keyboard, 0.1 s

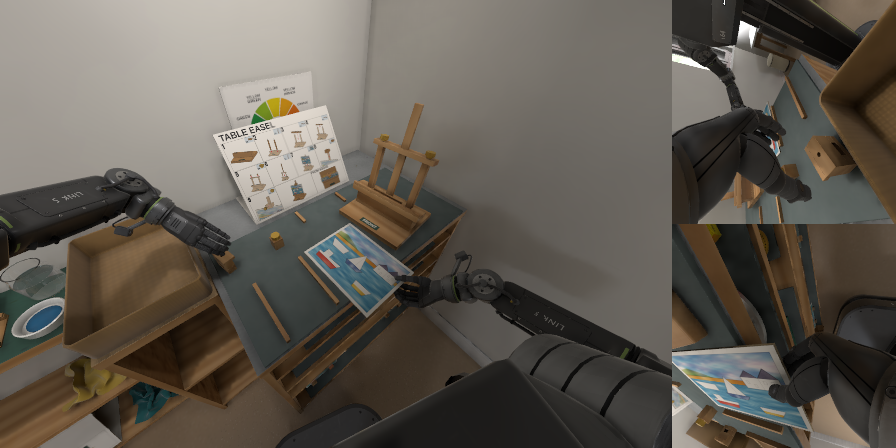R 167 538 317, -95 0 33, 0 100 1, 15, tips 13 26 105, 18 54 106, 3 52 106, -11 54 102, -23 56 92. L -311 434 365, 29 88 37, -79 0 61, 70, tips 13 2 104, 17 -81 106, 3 -81 105, -11 -81 102, -24 -81 89. Base. Head -20 45. Camera 549, 0 71 71, 100 0 0

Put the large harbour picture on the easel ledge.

R> x10 thumb 0 2 0 index 0 -3 0 middle 0 -2 0 ring 0 -2 0 little 0 -2 0 L> x1
